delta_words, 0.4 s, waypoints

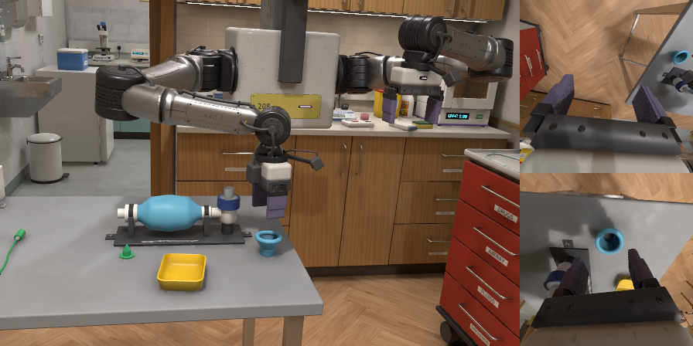R 38 366 981, 0 100 0, 40 0 -92, 65. L 336 173 1063, 0 100 0, -97 0 -26, 94. Base. Camera 474, 2 29 96, 100 -6 0

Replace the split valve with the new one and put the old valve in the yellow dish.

R left 51 up 44 away 48 cw 2 L right 0 B500500500
